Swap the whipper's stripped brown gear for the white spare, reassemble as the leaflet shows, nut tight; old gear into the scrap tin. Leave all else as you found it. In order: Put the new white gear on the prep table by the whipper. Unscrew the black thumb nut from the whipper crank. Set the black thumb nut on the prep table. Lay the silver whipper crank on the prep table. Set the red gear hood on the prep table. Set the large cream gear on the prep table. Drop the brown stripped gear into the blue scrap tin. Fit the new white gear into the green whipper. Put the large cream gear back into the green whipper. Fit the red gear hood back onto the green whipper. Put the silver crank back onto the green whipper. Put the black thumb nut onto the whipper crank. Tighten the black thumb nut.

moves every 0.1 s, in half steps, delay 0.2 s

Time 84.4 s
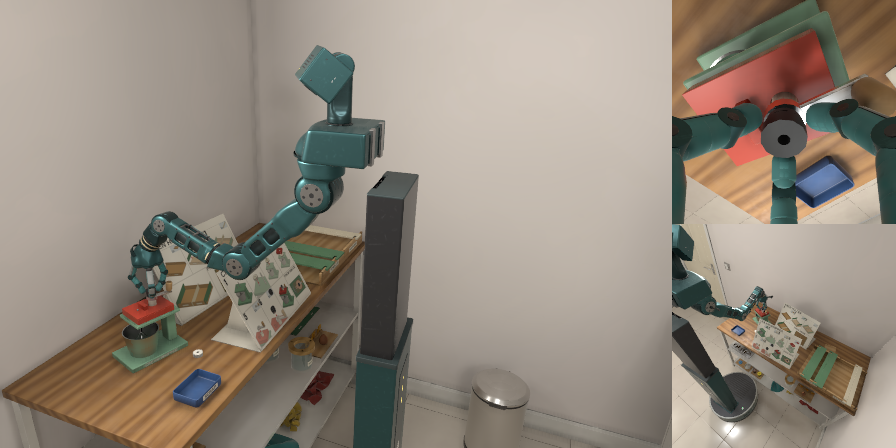C522 R361706606499600500599501489034t500475652i522513652m478513652e439668584

R500500500502460498500t500504500i497498500
R500500500500420500500t500505497i492496496m508495496
R500500502500398500500t500512494i483490491m517490491
R500500502500394500500t500517491i478487486m522487486
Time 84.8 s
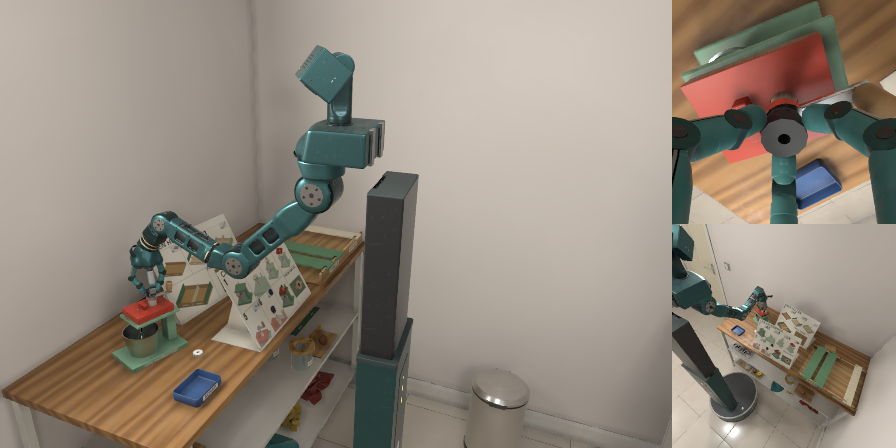C522 R361706606500600501600500507029t500477653i520511653m481511653e439668585

R500498502498392500500t500520490i475486484m525486484
R500498502498394500500t500524487i470482478m531482478
R500498502500404500500t500526485i468482476m532481476
R500498502500416500500
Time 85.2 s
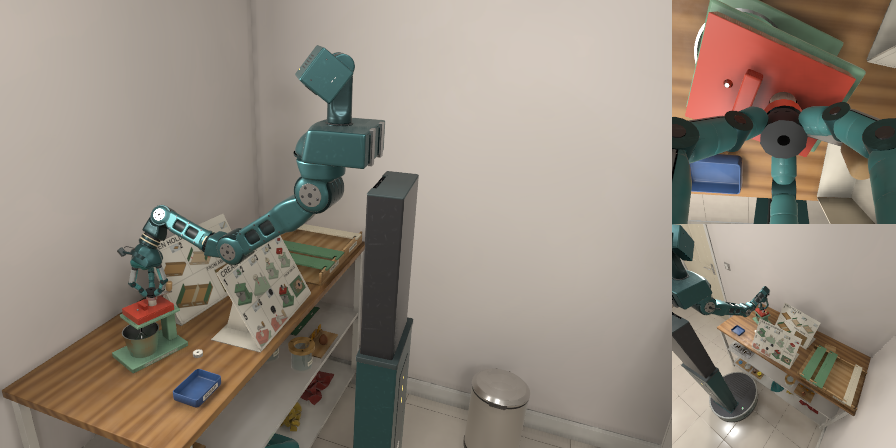C522 R362706606500600501566500576025t500479651i518510651m482510651e434660592

R498498502500428500500t500519491i476486485m524486485
R500496500500456498500t500505498i493496497m508496497
R500496500500482498500t500499500i501500500m499500500
Rt500499500
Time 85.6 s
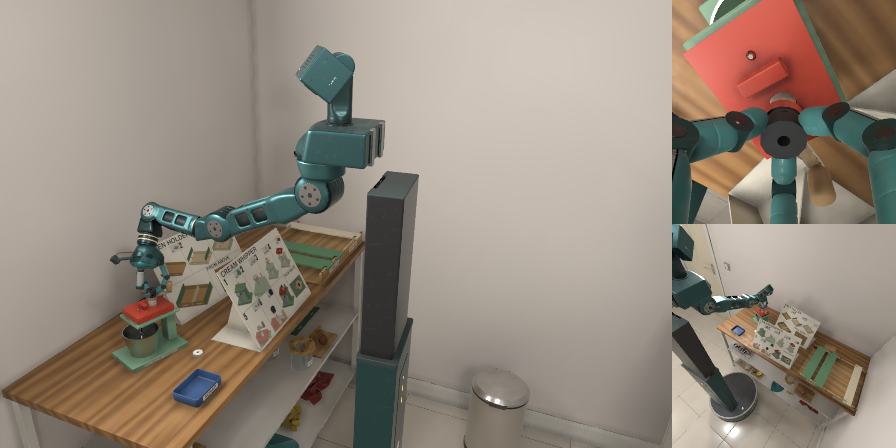C522 R361706606499600500513500599025t500479651i518510651m482510651e425644597

R500498500500506500500t500498500i501501500m499501500
R500500500500532500500t500498500i502501500m499501500
R500500500500558500500t500497500m499501500
R502500500500572500500t500498500m499501499
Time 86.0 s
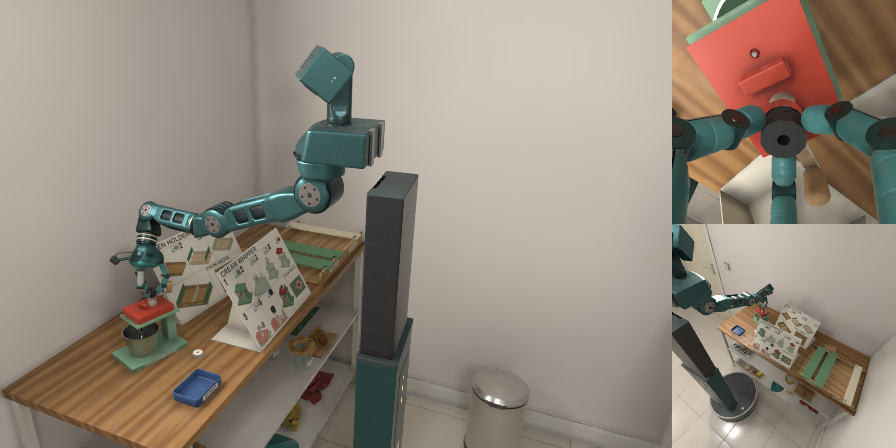C522 R361706606500600500514500599030t500476652i520511652m480512652e424641597

R502500500500586500500t500500499
R500502500500600502500t500501500i501501500
R500502498500606502500t500499500i502501500m498501500
R502500498500606500500t500498501i503501500m498501501
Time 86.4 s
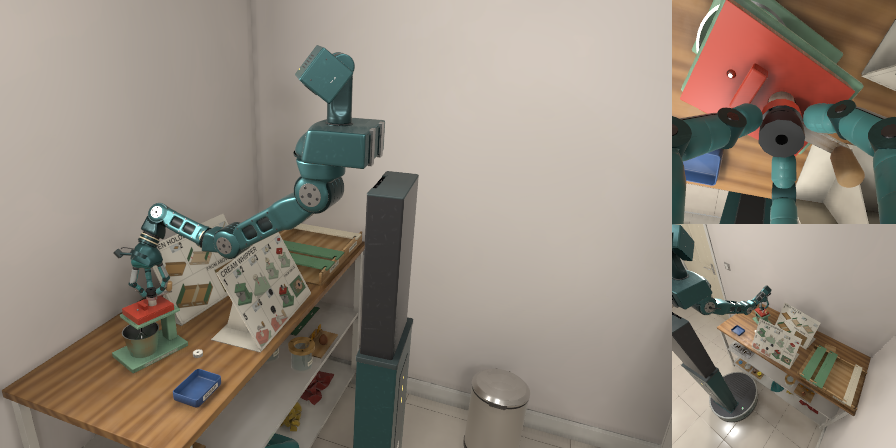C522 R361706607500600501566499575033t500475651i521512652m479512651e431656594

R500500498500606500500m498501501
R498500498500598502500t500501501i498499501m501499501
R498500498500562502500t500503501m503498501
R500500498500524500500t500504500i496498500m504498500
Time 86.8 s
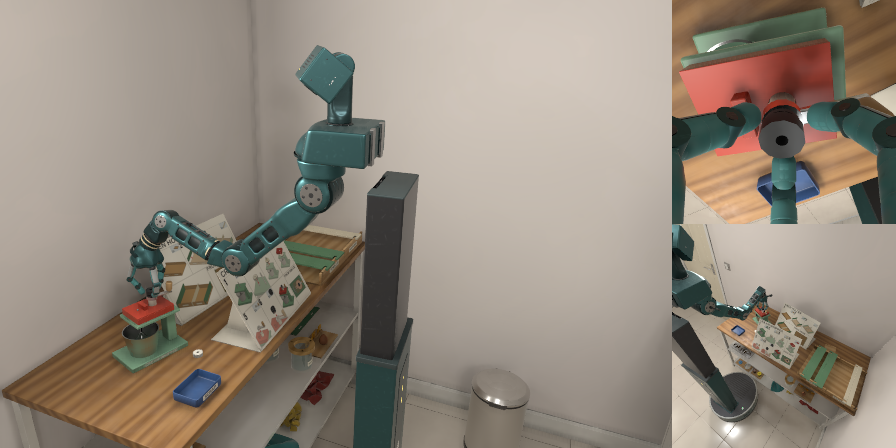C522 R361706606500600500600500506038t500473652i524514652m477513652e438666587

Rt500505500i495497500m504497500
R500500500500490500500t500505498i493496497m506497497
R500500500500450498500t500514494i482490491m518490491
R502500500502414498500t500520490i474485484m525485484
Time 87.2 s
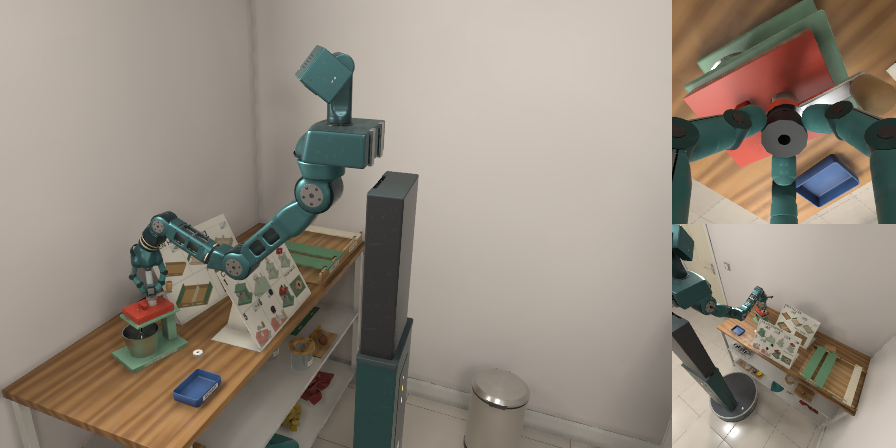C522 R361706606499600500599501487029t500478652i520511653m480512653e439668584

R500500500500396500500t500519491i476486485m524486486
R500498502500392500500t500521489i474485482m526485483
R500498502500392500500i473484482
R500498502498396500500
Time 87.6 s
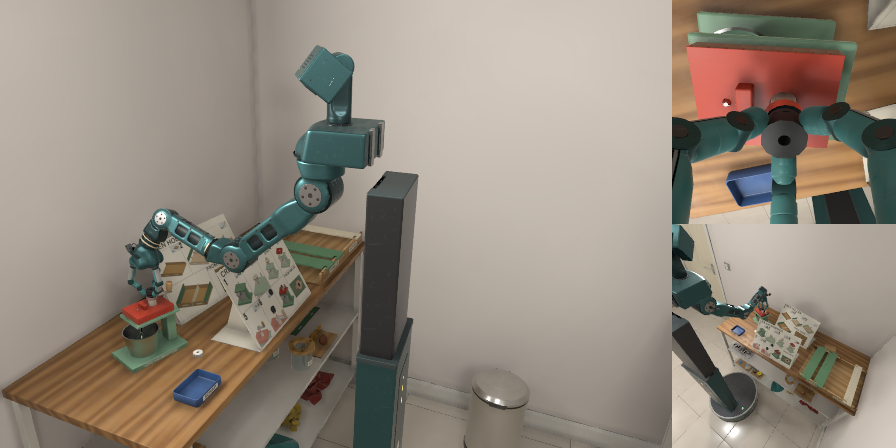C522 R361706606500600501588499548025t500479652i518510652m482510651e437665589

R500498502498406500500i474485483
R500498502500418500500
R500498502500434500500t500513494i483490491m517490491
R500498500500462498500t500502499i497498499m503498499
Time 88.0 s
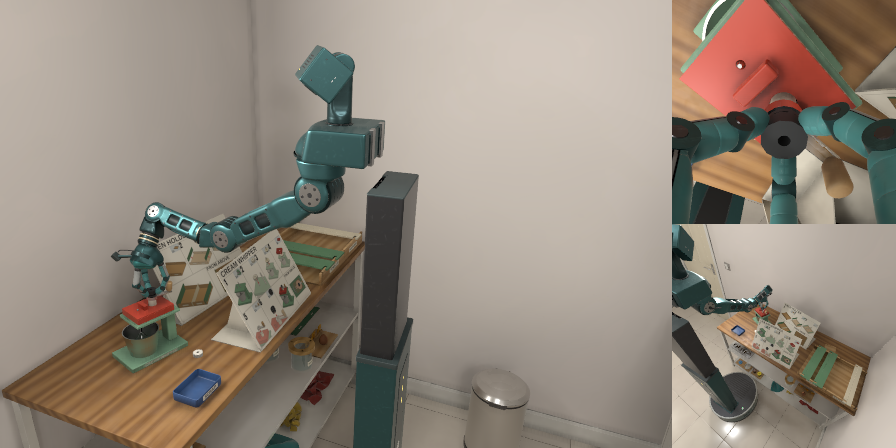C522 R361706606499600500534500594025t500480651i518510652m482510651e429652595

R500498500500484498500t500499500i501500500m499500500
Rt500499500i501501500m499501500
Rt500499500i501501500m499501500
Rt500498500i502501500m499501500
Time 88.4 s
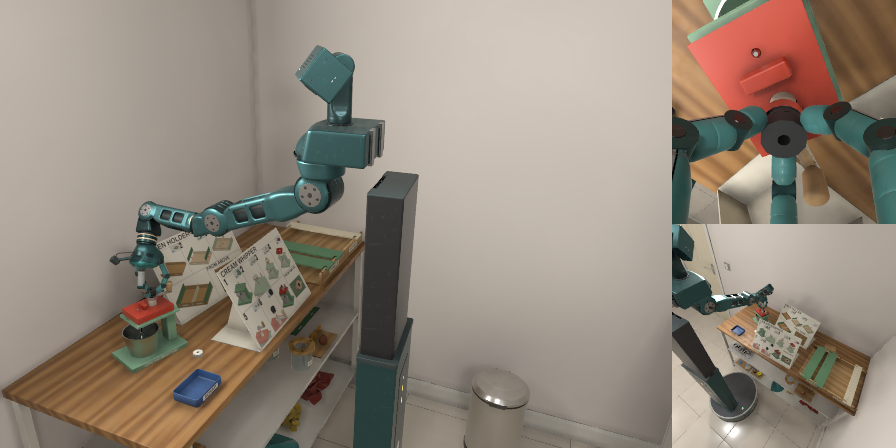C522 R361706606500600500509500600029t500478652i519511652m480511652e423640597

Rt500497499i503502499m497501499
Ri502501499
R500500500500502500500t500498500i502501500m498501500
R500500502500526500500t500498501i502501501m498501501
R502502500500554500500t500498501
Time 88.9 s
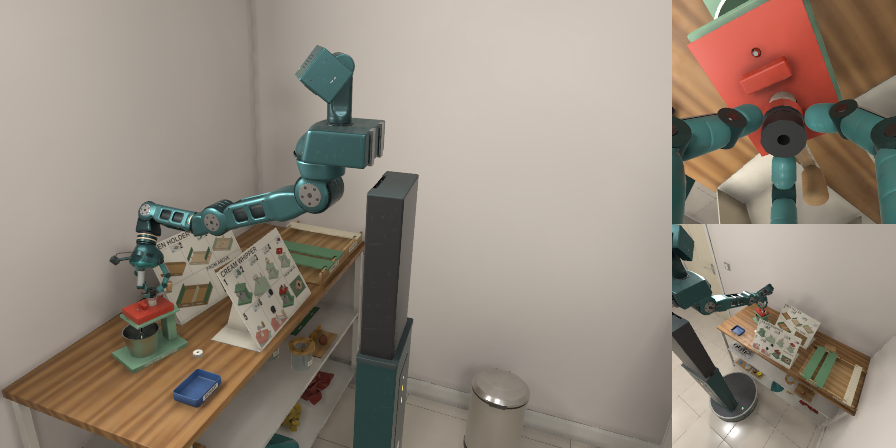C522 R361706606500600500509500600035t500474651i522513651m478513651e423640597

R502502500500570500500
R500500500500586502500
R500500500500598502500
R502500498500606500500
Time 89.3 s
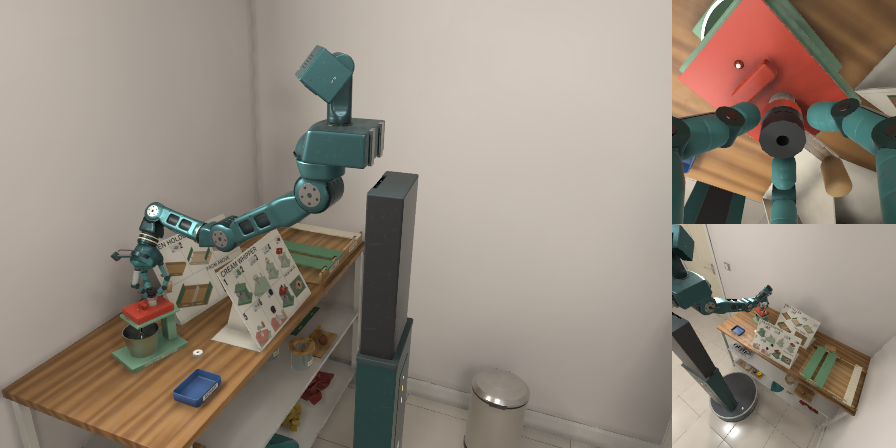C522 R361706607500600501548499588038t500472652i524514652m476514652e429651595

R500500498500606500500
R501500496500606502500
R500500498500602502500t500501500i498499500m501499500
R498500498500570502500t500504500i496498500m504498500
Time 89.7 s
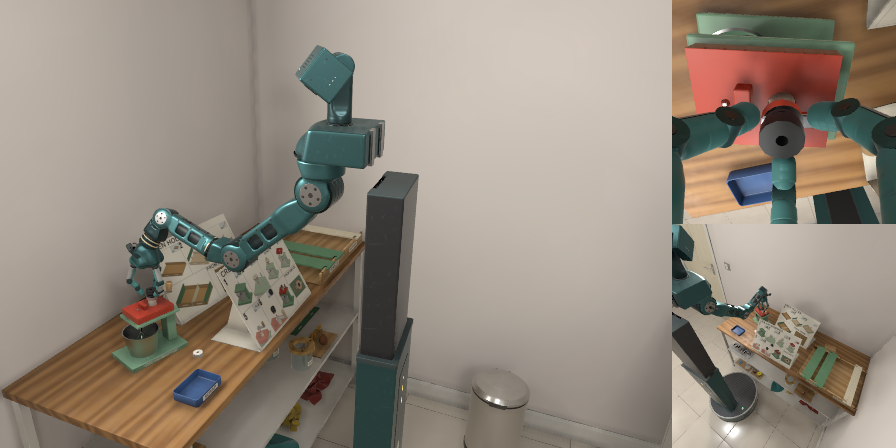C522 R361706607500600500596500529039t500472652i524514652m476514652e437664589

R498500498500530500500
R500500500t500504500i496498500m504498500
R500500502500496500500t500504500i497498500m504498500
R500500500500460500500t500502499i496498498m504498498
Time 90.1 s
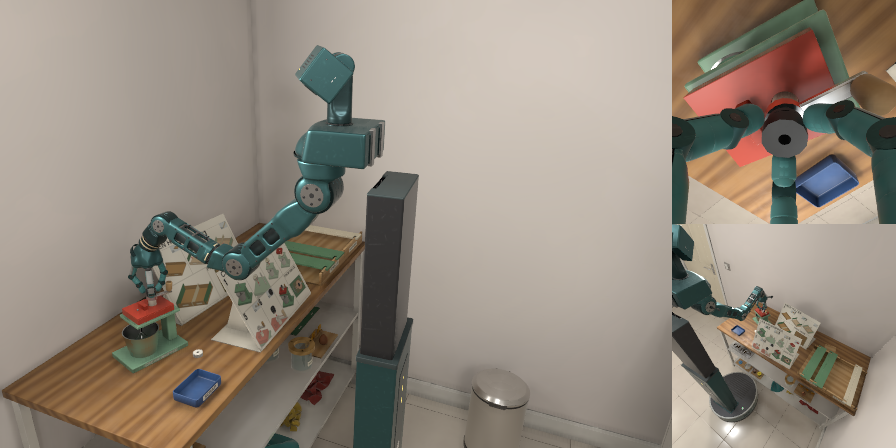C522 R361706606499600500599501487031t500476652i521512652m479512652e439668584

R502500500502420498500t500512495i483490491m517490491
R500500500502398498500t500522488i471483480m529483481
R500500502500392500500t500527485i467481476m532481477
R500498502498392500500t500525485m531482477
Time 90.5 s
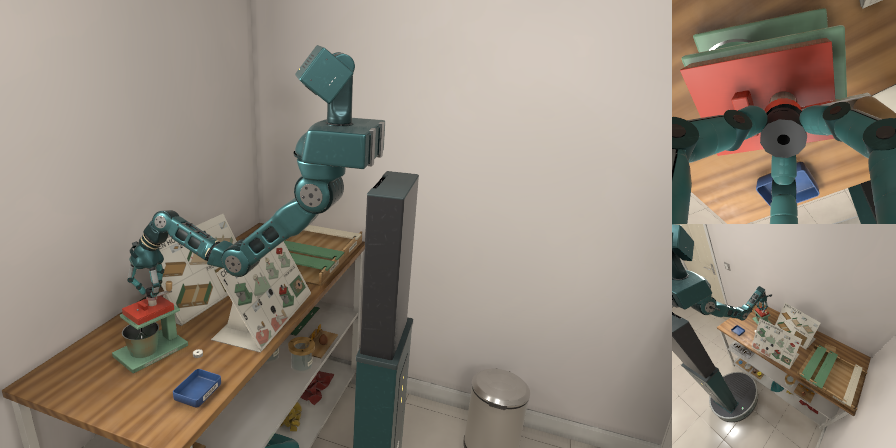C522 R362706606500600501597500525026t500478651i518511652m482511651e438667586

R500498502498394500500t500525486
R500498500498404500500
R500498502500416500500t500525485i468481475m532481476
R500498502500428500500t500518491i476486485m524486485
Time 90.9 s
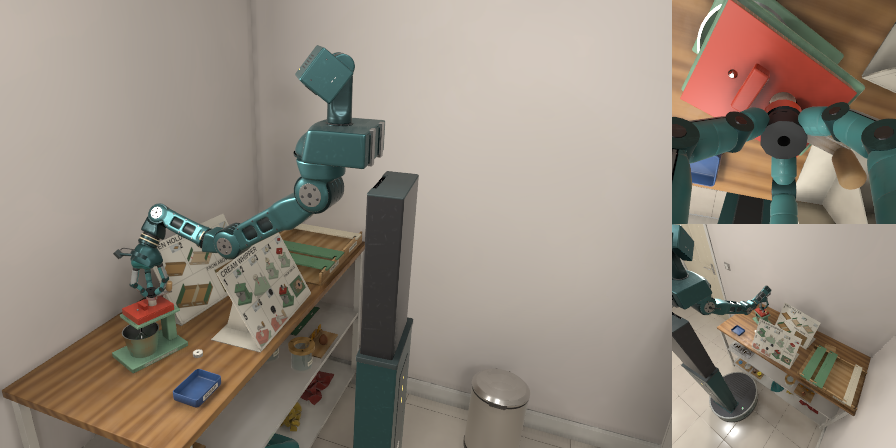C522 R361706606500600501550500586024t500480651i517510651m482510651e432656593

R500498500500456498500t500506498i492496497m508496497
R500498500500482498500t500499500i501500500m499500500
Rt500499500
R500500500500506500500t500499500i501501500m499501500
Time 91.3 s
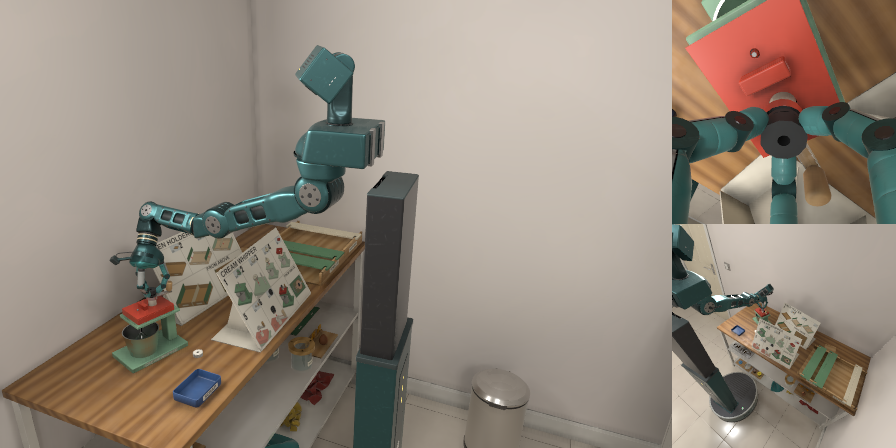C522 R361706606500600501511499599026t500479651i518511652m481511652e424641597

R500500500500532500500t500498500i501501500m499501500
R500500500500560500500t500498499i502501499m498501499
R502500500500576500500t500498499
R502500500500590502500t500499500i501501500
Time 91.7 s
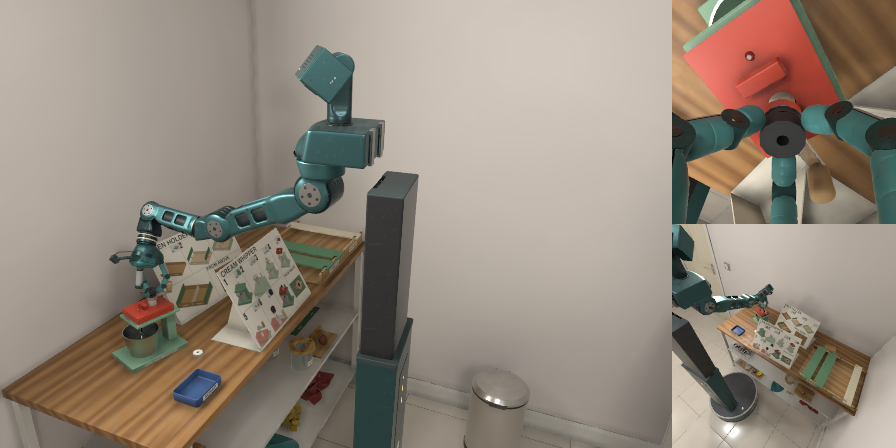C522 R361706606500600501525499597031t500476651i520512652m479512652e425644596

R502500500500602502500i502501500m499501500
R500500498498606500500t500499501i503501501m498501501
R500500498498606500500t500498501
R500502498500606500500i502501501
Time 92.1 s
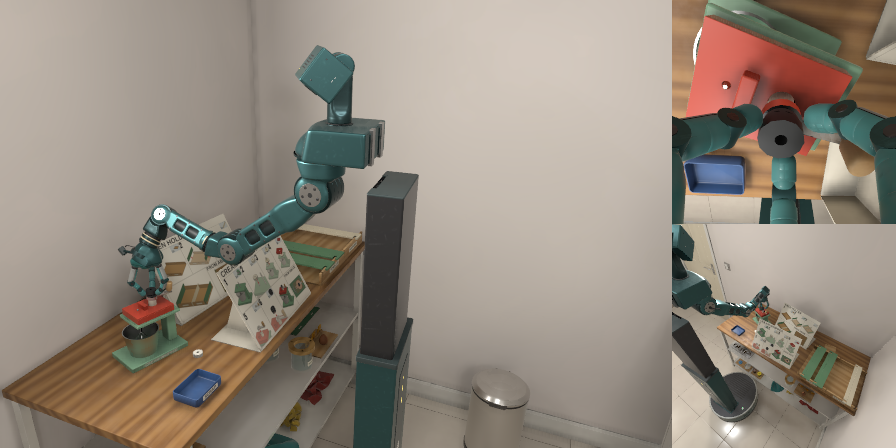C522 R362706607500600501581500558035t500474651i522513651m478513651e434660592

R498500498502594502500t500502501i498499501m502499501
R498498498502558502500t500504501i497498501m503498501
R500500498500522500500t500504500i496498500
Rt500505500i495497500m505497500
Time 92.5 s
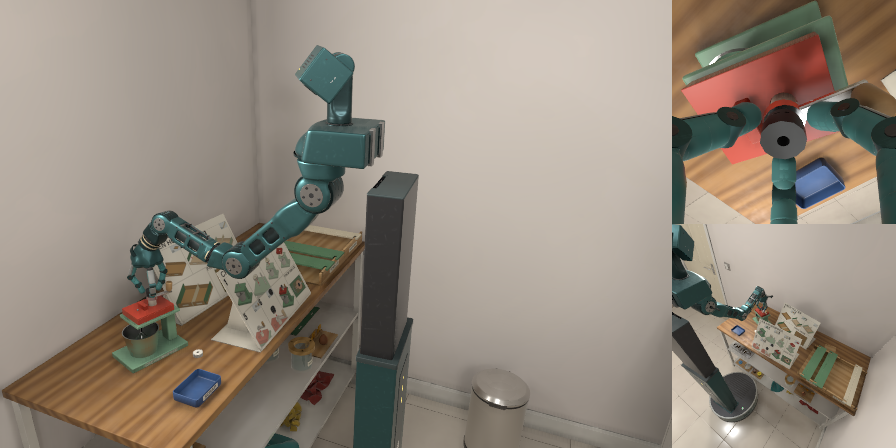C522 R361706606499600500600501491036t500474652i523513653m477513652e439668585

R500500500500486500500t500506498i492495497m508495497
R500500500500446500500t500515494i481489490m519489490
R500500500500412498500t500521489i473485483m526485483
R500500500502396498500t500519491i477487486m523487486
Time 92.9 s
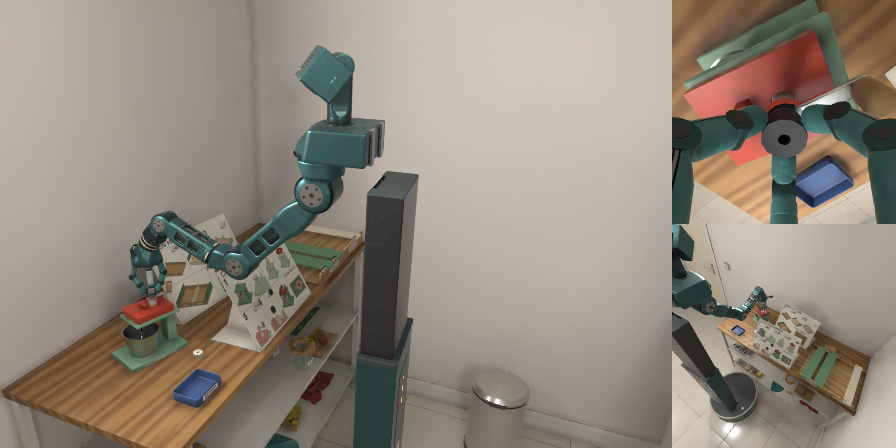C522 R361706606500600500600500496027t500478653i519511653m481511653e439668584

R500498502500392500500t500516492i479488488m520488488
R502498502498392500500t500515493i480489489m519489489
R500498502498396500500i481489489
R500498502500408500500t500515493m518489490
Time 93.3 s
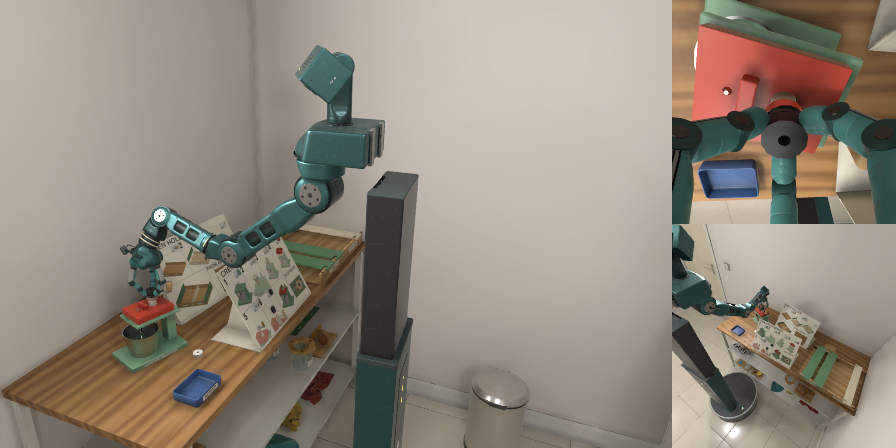C522 R361706606500600501575499566025t500479652i518510652m482511652e435662591

R500498502500418500500
R500498502500436500500t500508497i489494495m511494495
R500498500500464498500t500501500i499499500m501499500
Rt500499500i501500500m499500500
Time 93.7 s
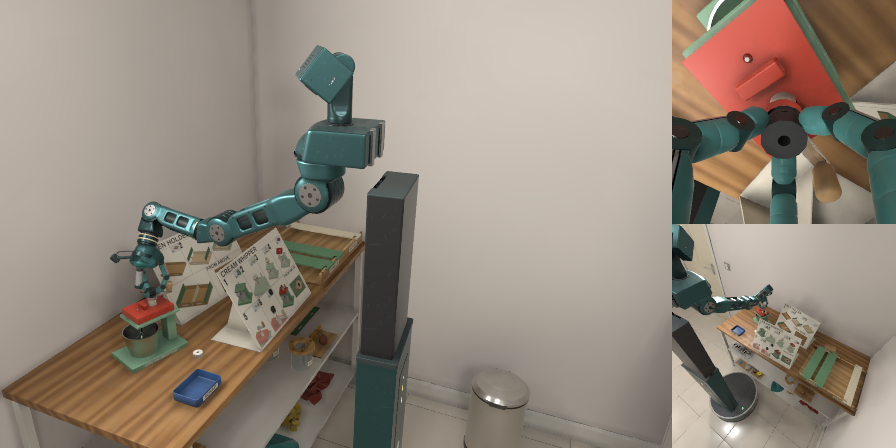C522 R361706606499600500520500598025t500479652i518510652m482511652e426647596

R500500500500498500500t500499500i501501500m499501500
R500500502500512500500t500498499i501501499m499501499
R500500502500542500500t500498499i502501499m498501499
R502500500500566500500t500495500i504503500m496502500
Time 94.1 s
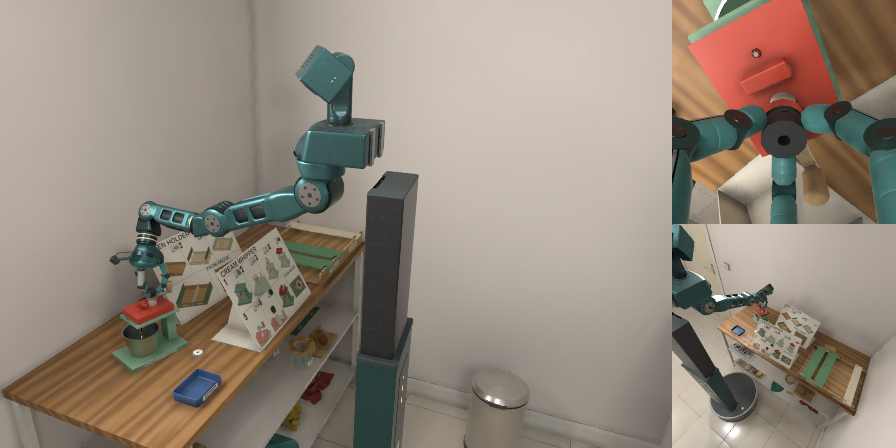C522 R361706606499600500510500599030t500477652i520511653m479512653e423641597

R502502498500580500500t500495500
R502500500500594500500t500497500
R500500500500604500500t500499500
R500500498500606502500
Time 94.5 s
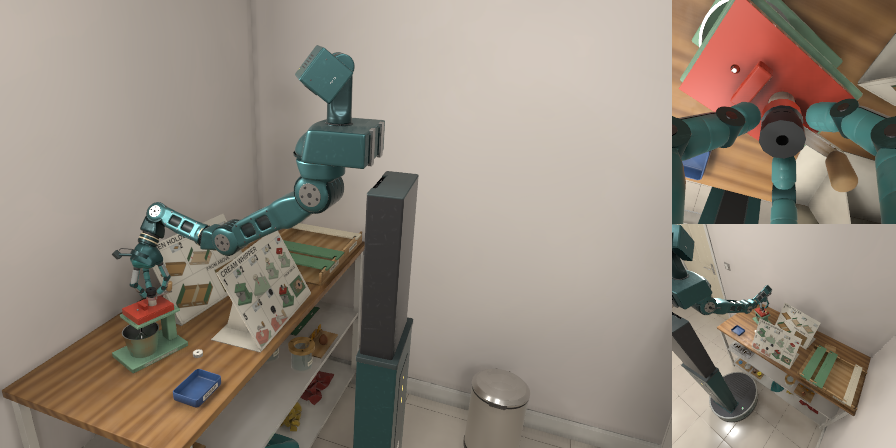C522 R361706606500600501557499582039t500472652i523513652m476514652e430654594

R501502496500606502500
R500502498500606502500
R498500498500584502500t500504500i496498500m504498500
R500500498500544500500
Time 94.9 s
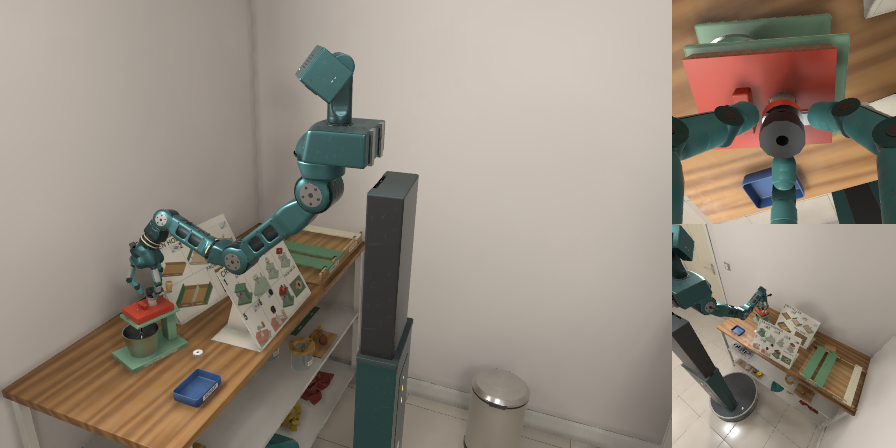C522 R362706606500600500599500517040t500472652i524514652m476514652e438666588

R500500500500514498500t500504500i496498500m504498500
Rt500504500i496498500m504498500
R500500500500476500500t500504500
R502500500500434500500t500502499i495497498m505497498
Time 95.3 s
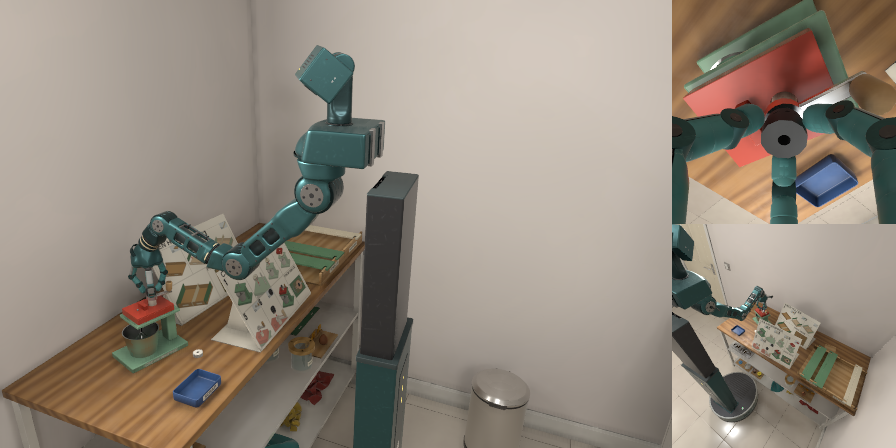C522 R361706606500600500599500487031t500476652i520512652m479512652e439668584

R502500500500404500500t500511495i483490491m516491491
R500500500500394500500t500520489i474485483m526485483
R500500502500392500500t500524487i470483479m529483480
R500498502500394500500t500525486i469482477m530482478
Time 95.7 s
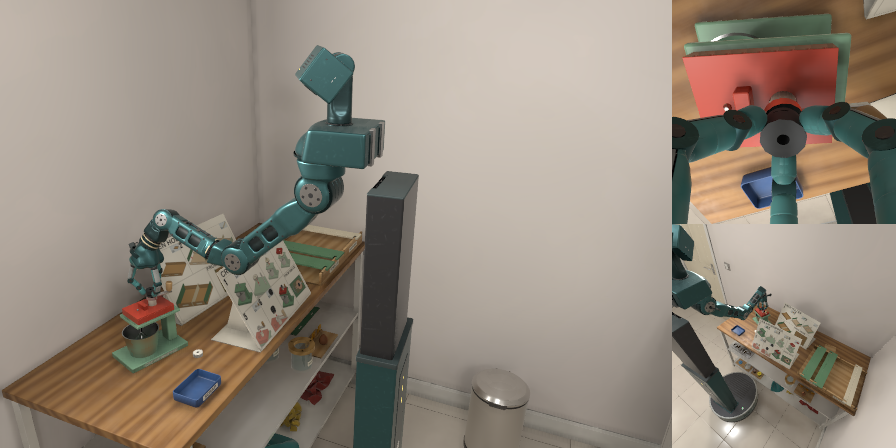C522 R362706606500600501593500537026t500478652i518510652m482511652e438666588

R500498500500400500500t500526485i468481475m533481476
R500498500500410500500t500527484i467481474m533481475
R500498502500420498500t500523487i471483479m529483479
R500498500500446498500t500510495i487492493m513492493
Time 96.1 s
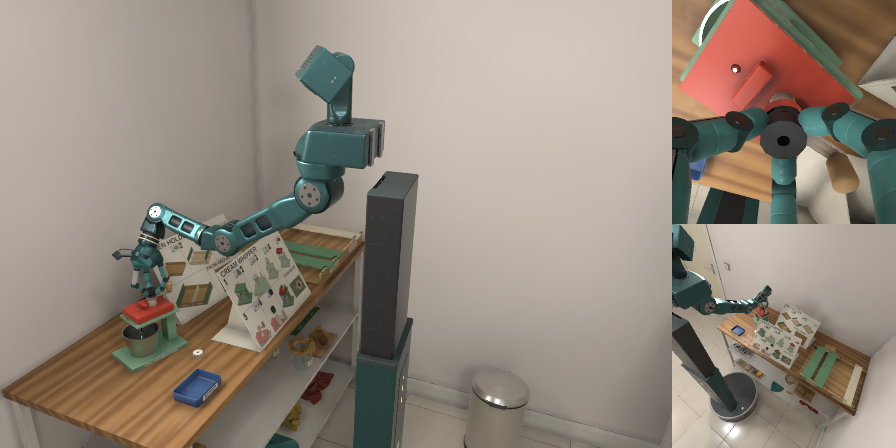C522 R361706606499600501542499591025t500479651i517510651m482510651e430654594

R500496500500474500500t500499500i500500501m500500501
Rt500499500i501500500m499500500
R500498500t500499500i501501500m499501500
Rt500499500i501501499m499501499
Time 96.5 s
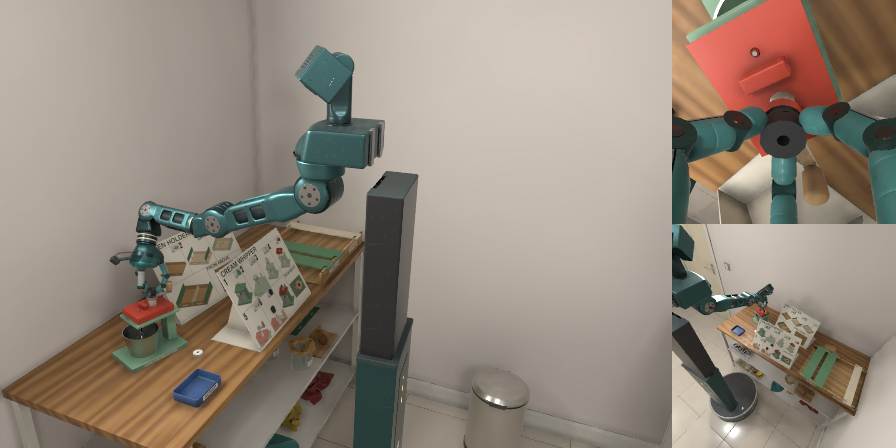C522 R361706606500600501510499600028t500477651i519511652m481511652e424641597

Rt500498499i502501499m498501499
R500500500500502500500
R500500500500524500500t500499500
R500500500498554500500t500499501i503501501m498501501
R502502500498570500500t500498502m498501501
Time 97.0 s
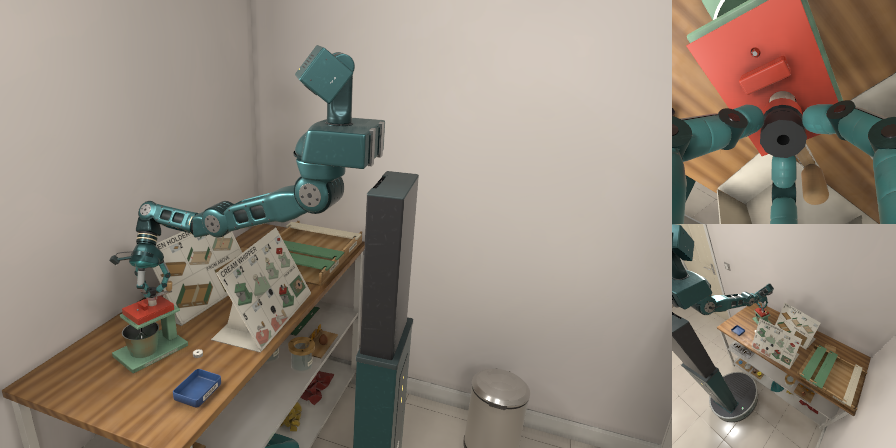C522 R361705606499600501510499599033t500475650i521512651m479512651e423641597

R502500500500586500500t500498501i503501501m498501501
R502500500500598500500t500498501m498501501
R500500498500604502500
R500502498500606502500
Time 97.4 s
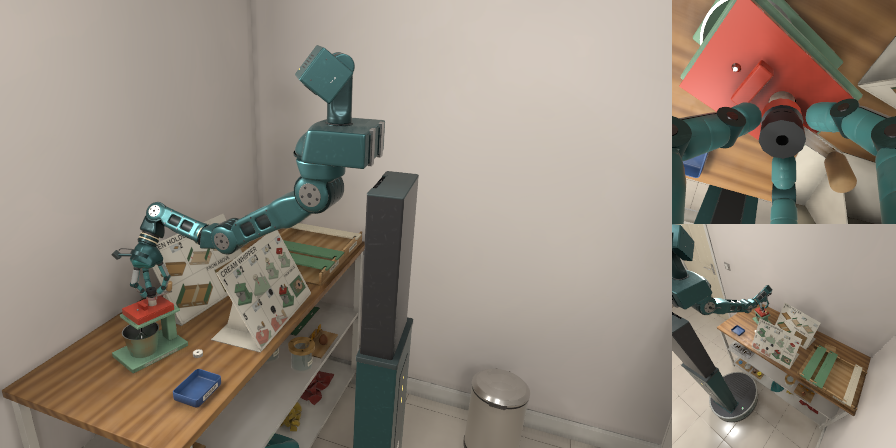C522 R361706607500600501556499583037t500473652i523513652m477513652e431655594

R500502498500608500500
R500500498500602500500t500502500i499499500m502499500
R498498498500568502500t500505500i496498500m505497500
R498500498502530500500t500505500
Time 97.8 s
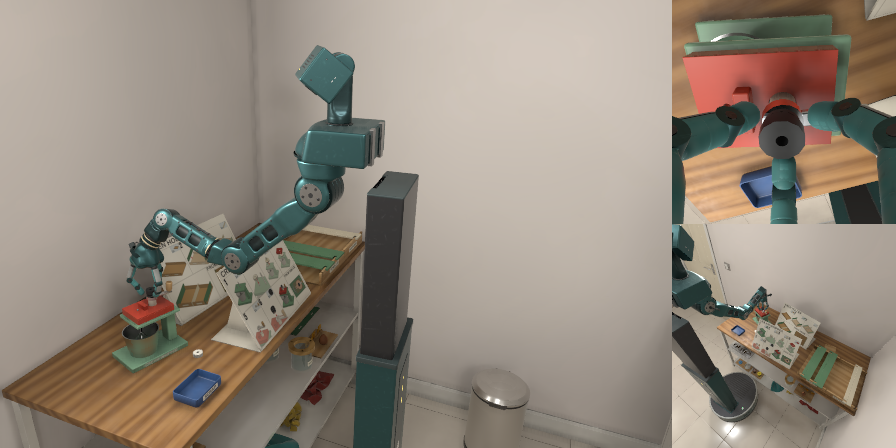C522 R362706607500600500598500519039t500472652i524514652m476514653e438666587

R500500500t500505500i496498500m505497500
R500500500500496500500t500501500i499499500m501499500
R502500500500460500500t500506497i492495496m509495495
R502502500500420498500t500513494i483490491m518490490
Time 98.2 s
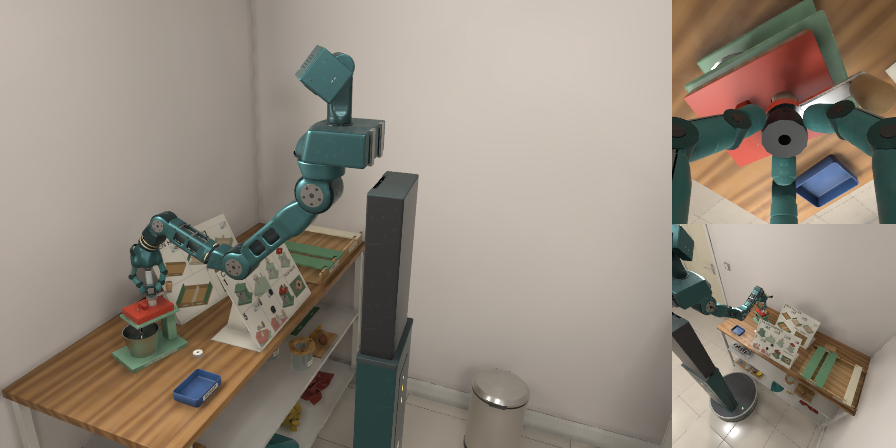C522 R361705606500600501599500487030t500477653i521512652m480512653e439668584

R500500502500398498500t500518491i479488487m522487486
R500498502500398500500t500522489i475485484m526485483
R500494502498434502500t500525486i470483480m530482479
R500492502498474502500t500528484i468481477m533481476
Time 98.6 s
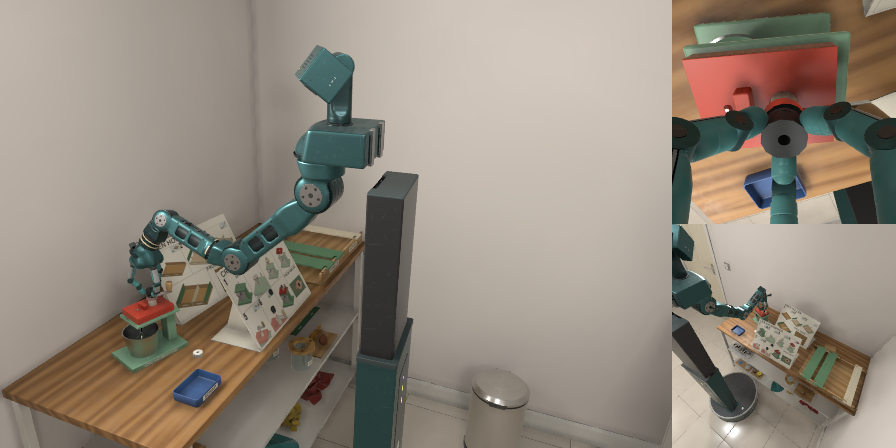C522 R362706606500600501594499535026t500479652i518511651m482510651e437665588

R500494500500494500500t500527484
R500496500t500525486i470483479m531482478
Rt500520490i477486486m524486485
Rt500519491i478487487m523486486
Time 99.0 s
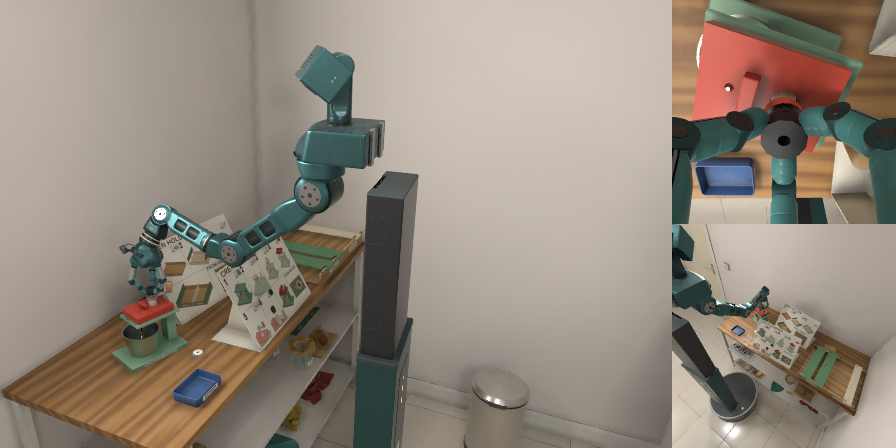C522 R361705606499600501579500561024t500480651i518510651m482510651e435661591

R500498500
R502486498t500519490i477486486
R507472495
R524476480500504500500i478487487
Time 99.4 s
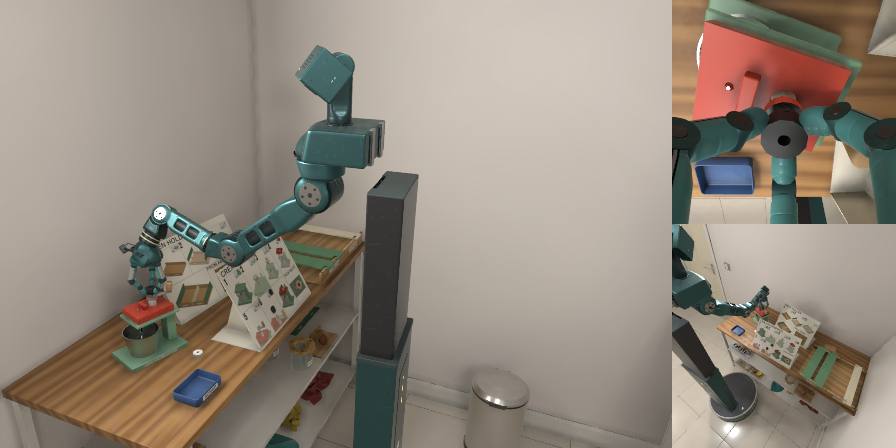C522 R361704606500600501579500561025t500479651i518510651m482510651e435661591

R545488463500510500500
R563498450500514500500t500520489i476486485m525485484
R574502441498516498500t500523488i473484482m528483481
R580518442498516498500t500526485i470482478m531481477
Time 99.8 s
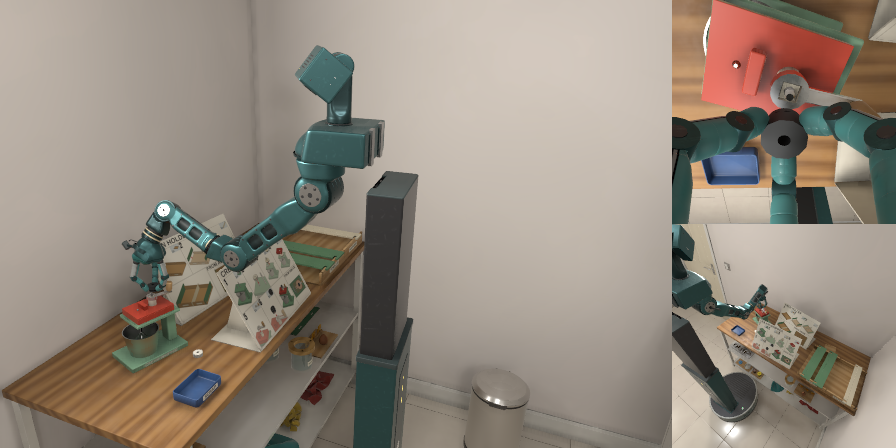C522 R366700602499600501581500559025t500479651i518510651m482510651e438666589

R581536452500516498500t500527484i468481476m533481475
R574560472500518498500i468481477m532481476
R560578490498518500500i469481477m532481476
R554590503498518500500t500525486i470482479m531482478
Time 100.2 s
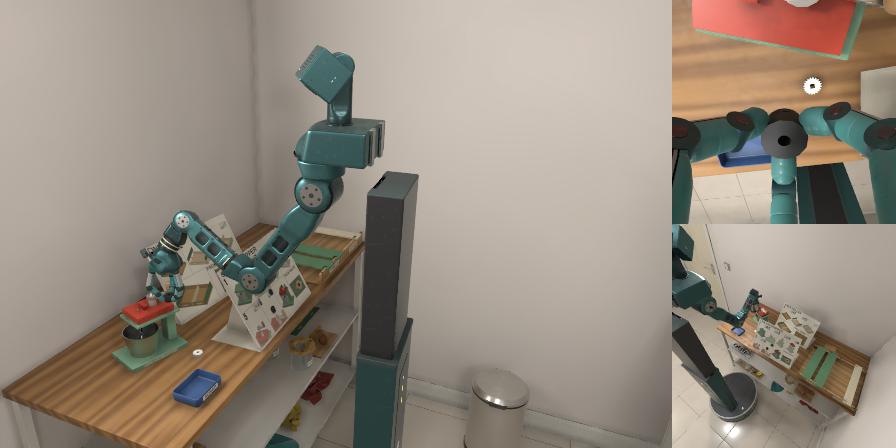C522 R383704591499600501587500548025t500480651i518510651m482510651e452679580

R549592508500516498500t500519490i477486485m524485485
R549594508500516498500i477486486m523486486
R550594506500516500500i477486486m524485486
R550590506500516502500i477486485m524485485
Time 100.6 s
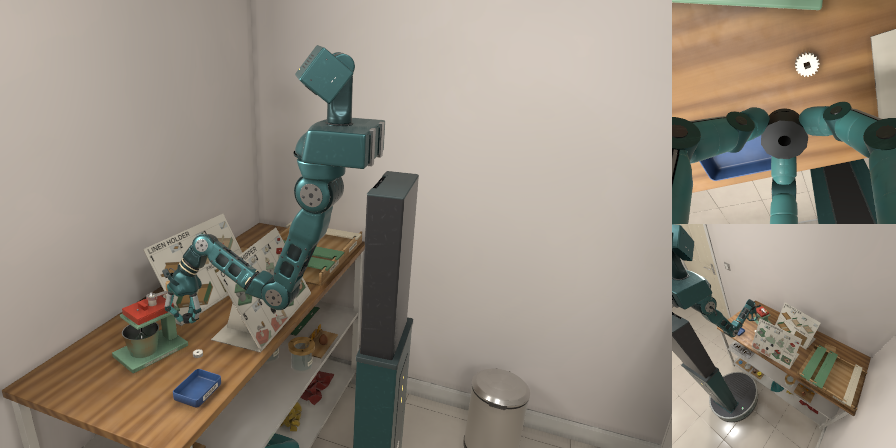C522 R395722590500600500593500537025t500480651i518510651m482510651e469688575

R548586506502516500500
R541576507502514500500
R534564505500510500500t500521489i475485484m526484483
R524548504500506500500t500520490i476485485m525484484
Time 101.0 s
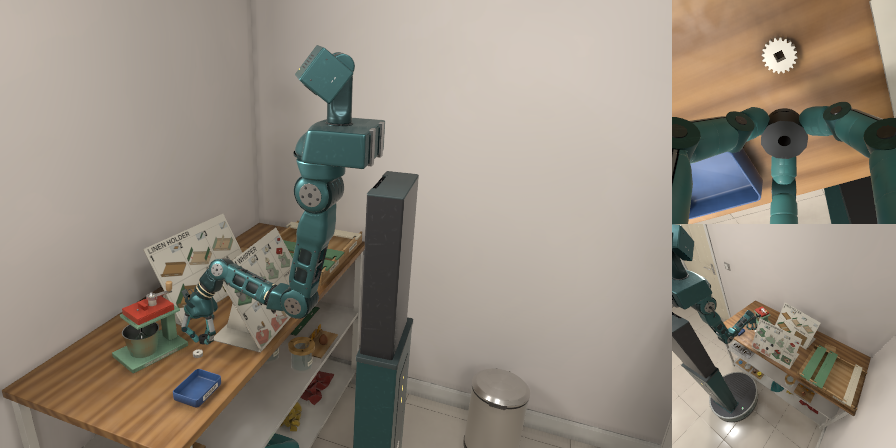C522 R406741591500600500597500525025t500480651i518510651m482510651e483691570

R514536502502504500500t500519491i477486486m524485485
R508530501i477486486m524485485
R502526500500502500500t500515493i482488490m519488489
R500518500t500506498i493495497m508495497
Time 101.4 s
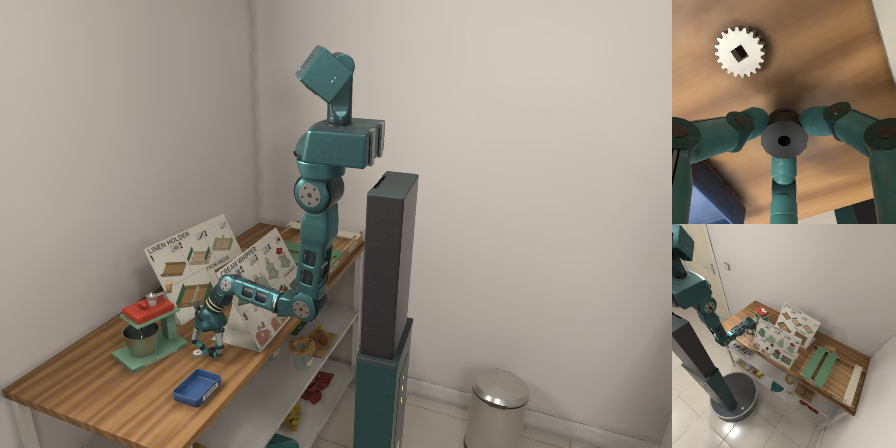C522 R411752592500600500598500519025t500479651i518510651m482510651e488692568

Rt500500499i501500500m499500500
R500504500t500499500
Rt500499500i501501500m499501500
Rt500498500i501501500m498501500
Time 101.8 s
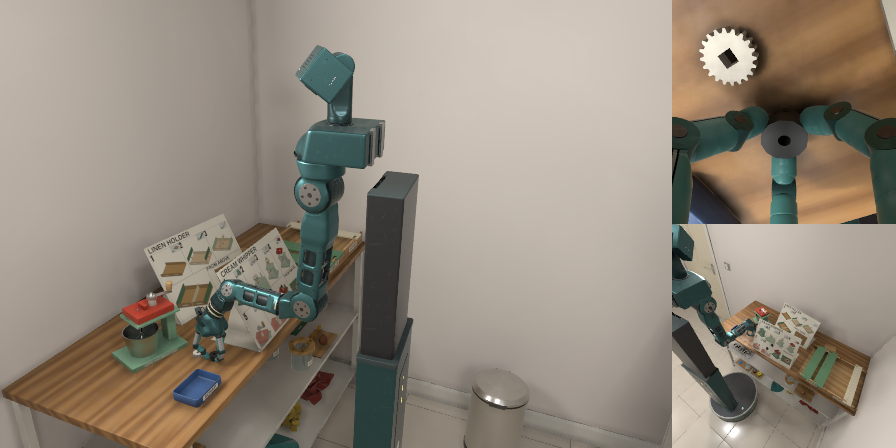C522 R411756592500600500598500519027t500478652i519511651m481511652e488692568

Rt500495500i504502500m495503500
Rt500494500i505503500m494503500
Ri504502501m494504501
R500498500t500498501m495503501
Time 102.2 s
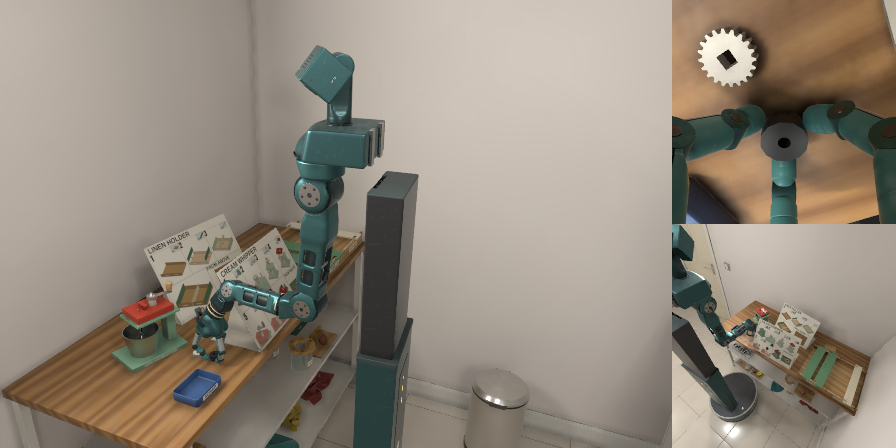C522 R411757592500600500598500519032t500475652i521512651m479512652e488692568

R500484500t500499501i501501501m496503501
R498466500t500498500i502501500
R486448498500496500500t500498500i502501500m499500500
R468432499500492500500m501500500
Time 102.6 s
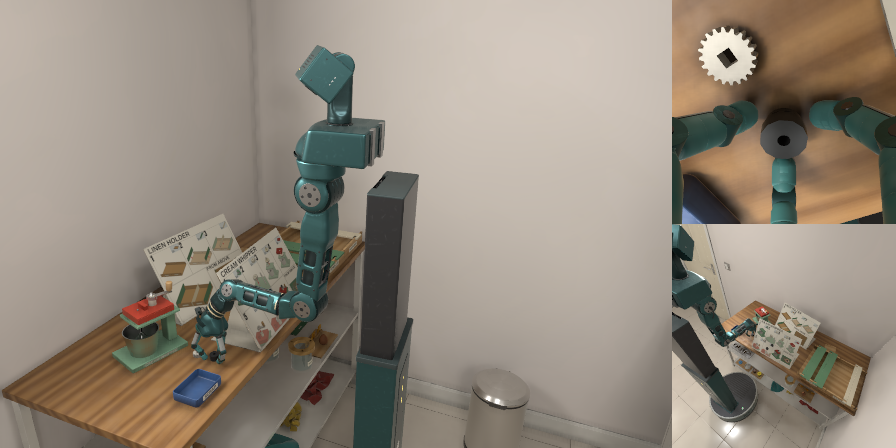C522 R411755592500600500598500519043t500471652i525515652m473516653e489692568

R454420498500490500500
R445416499500488500500
R441414499500486500500
R439412498498486500500
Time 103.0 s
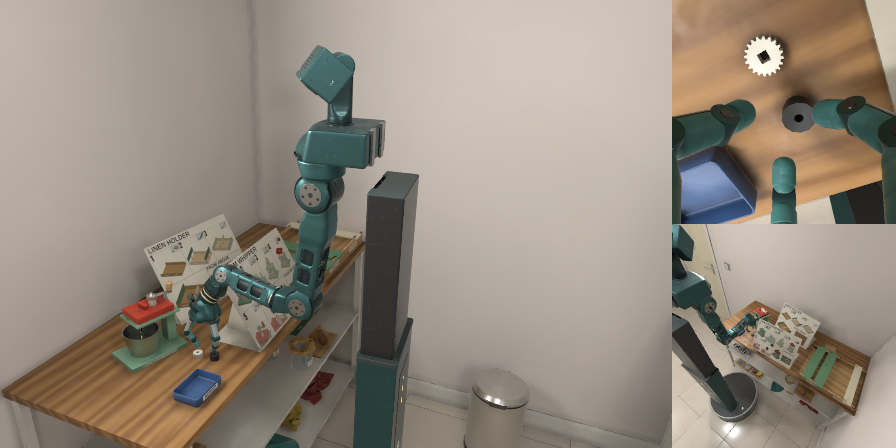C522 R406741592499600501597500523046t500469652i527516652m472516653e483691570

R442412497498488500500
R441412499500488500500
R441412499500488498500
R441412499500486498500
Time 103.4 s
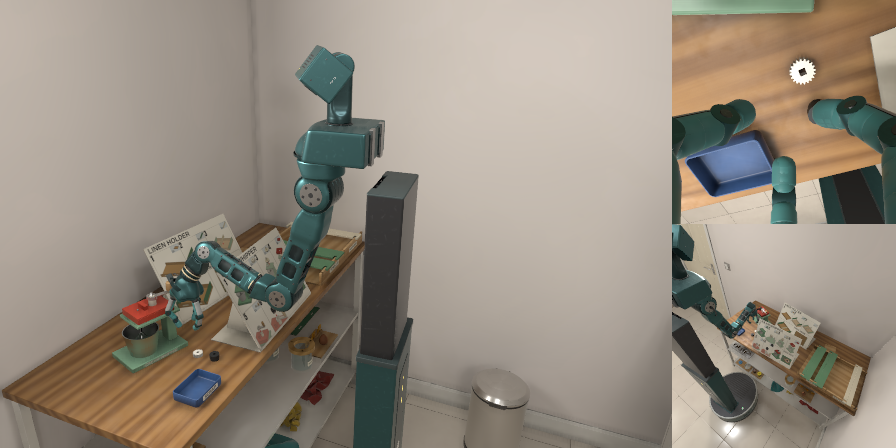C522 R393723592499600500594501533046t500469652i527516652m473516653e468687575

R441416500500486500500
R440420506500484500500
R442440519500476500500
R446464532500470500500
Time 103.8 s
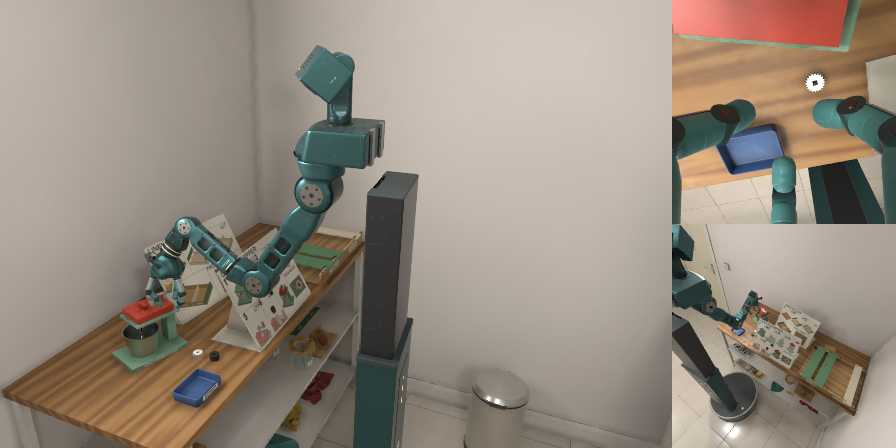C522 R380704591500600501591500542046t500469652i527516652m473516653e451678580

R450488543500466500500
R456502547500464502500
R464508545500466502500
R471508538500472502500
